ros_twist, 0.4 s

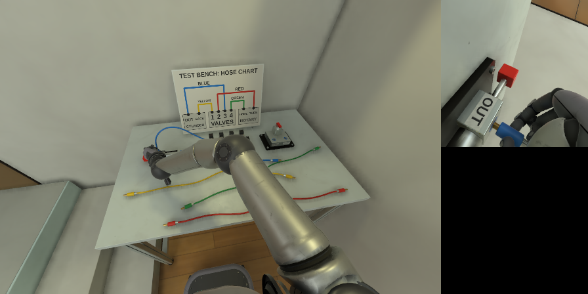R 619 190 55, 85 -23 -48, 29 95 6, 2, tips 16 28 90, 15 48 92, 6 38 53, -9 36 47. Base. Camera 128 -13 581, 66 -10 -74, -15 -99 0

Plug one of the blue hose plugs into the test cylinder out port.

twist: {linear: {x: -0.005, y: -0.005, z: -0.031}, angular: {x: 0.06, y: -0.03, z: 0.02}}
gripper: {position: 0.000}
thumb: {thumb_x: -0.005, thumb_y: 0.000, thumb_z: 0.001}
index: {index_x: 0.000, index_y: 0.000, index_z: 0.000}
middle: {middle_x: 0.000, middle_y: 0.000, middle_z: 0.000}
ring: {ring_x: 0.000, ring_y: 0.000, ring_z: 0.000}
cmd_vel: {linear: {x: 0.000, y: 0.000}, angular: {z: 0.000}}
